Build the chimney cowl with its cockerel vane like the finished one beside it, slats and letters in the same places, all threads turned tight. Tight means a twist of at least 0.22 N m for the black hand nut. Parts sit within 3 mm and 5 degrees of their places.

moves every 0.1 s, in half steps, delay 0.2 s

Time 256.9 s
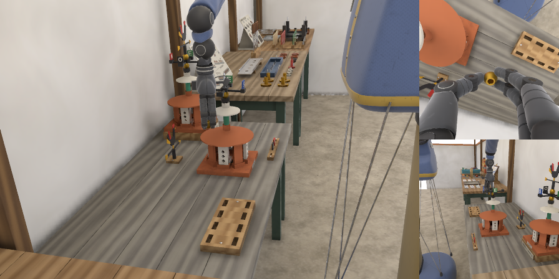C522 R489623608499600499509499400019t500479676i515520678m485522678e523486695

R524410571502492499500
R525412573501492497500
R525416573501494497500
R525420577502494499500e593466555
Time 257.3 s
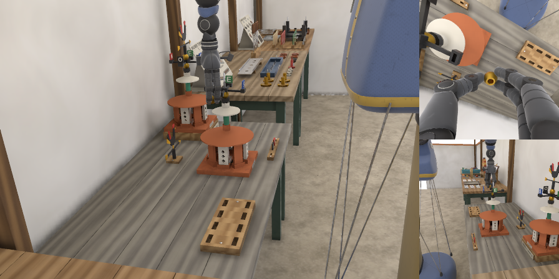C522 R494604623498600499514499401019t500479676i515520678m485522678e539474708

R529424580502492499500e597472555
R531430583502492499500e601482555
R532444587502492499500e601496553
R535464588502490499500e596510549
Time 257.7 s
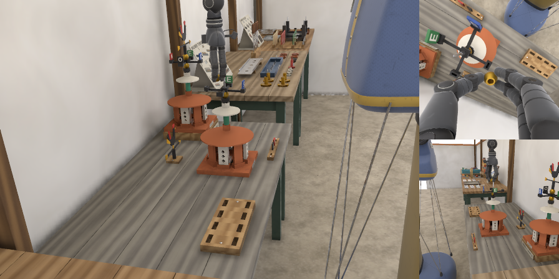C522 R500588640498600499519499402019t500479676i515520678m485522678e559467720

R529488573501492497500e575518539
R519508544502494499500
R507514517
R501508502
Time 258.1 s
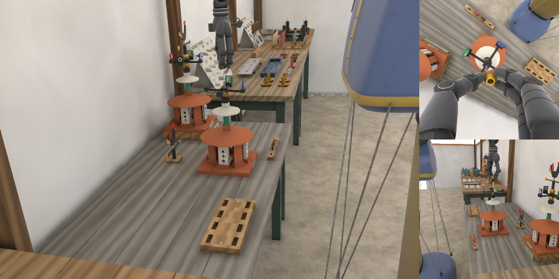C522 R506583657499600498525499403019t500479676i515520678m485522678e579467730

R501500497502500499500
hold
hold
hold
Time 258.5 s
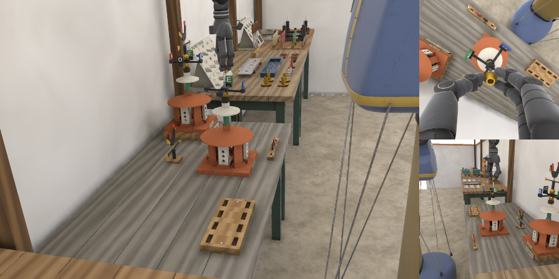C522 R506585659499600499526500403019t500479676i515520678m485522678e580469731

hold
R503502496
R503506496
R503508496
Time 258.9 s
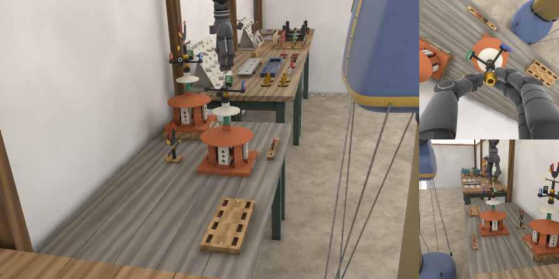C522 R506585659499600499526500403019t500479676i515520678m485522678e580469731

R501508497
R501508497
R501508497
R503506496
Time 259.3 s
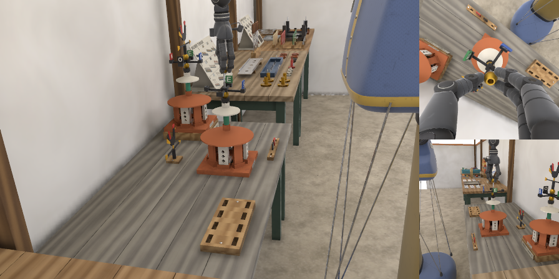C522 R506588659499600500526500403019t500479676i515520678m485522678e580470731

R503504496
R503502496
hold
hold
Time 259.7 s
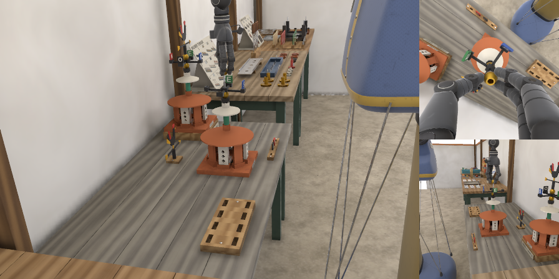C522 R506590659499600500526500403019t500479676i515520678m485522678e579471731

R501498497
R501506497
R504512498
R504518498
R501522497e497514504
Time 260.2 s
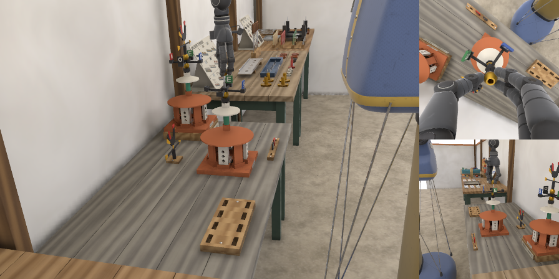C522 R506591659499600499526500403019t500479676i515520678m485522678e579472731

R501526497e497510504
R503528496
R503528496
R504526498
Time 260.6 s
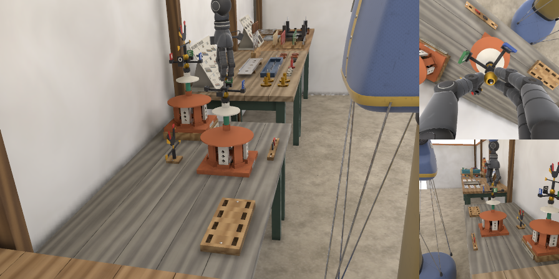C522 R506596659499600499526500403019t500479676i515520678m485522678e577473731

R504520498
R504514498
hold
hold
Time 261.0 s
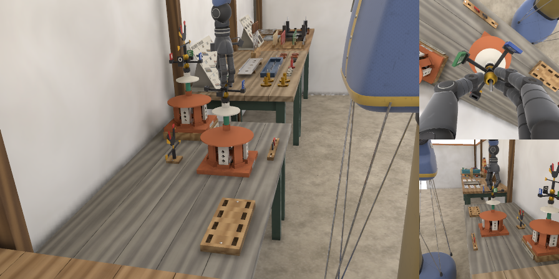C522 R506602659499600499526500403019t500479676i515520678m485522678e575477731

hold
R504498498
hold
hold
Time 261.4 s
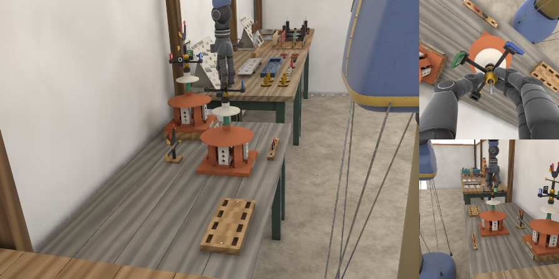C522 R506603659499600499526500403019t500479676i515520678m485522678e575477732

R504500498t500506498i500495499m500495499
Rt500501500i500499500m500499500
R504498498t500499500i500501500m500501500
R504494498t500497500i500503500m500502500
R504482498t500496500i500504500m500503500
